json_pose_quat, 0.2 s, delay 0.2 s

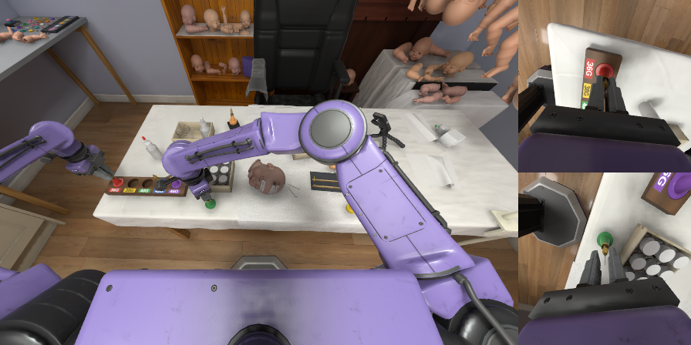R 371 187 104, 0 0 -100, 83 55 1, 18. L 460 577 87, 0 0 -100, 100 0 0, 10. Base. Head 0 58. Camera 118 -1 651, 53 0 -85, 0 -100 0
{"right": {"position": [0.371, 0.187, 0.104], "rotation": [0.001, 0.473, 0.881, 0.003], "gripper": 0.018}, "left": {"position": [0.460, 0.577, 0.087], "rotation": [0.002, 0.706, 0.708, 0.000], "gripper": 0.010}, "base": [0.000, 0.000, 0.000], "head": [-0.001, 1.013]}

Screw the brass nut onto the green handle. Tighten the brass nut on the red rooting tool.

{"right": {"position": [0.369, 0.114, 0.155], "rotation": [0.002, 0.316, 0.949, -0.001], "gripper": 0.026}, "left": {"position": [0.460, 0.578, 0.081], "rotation": [0.001, 0.964, 0.266, 0.000], "gripper": 0.000}, "head": [-0.002, 1.011]}
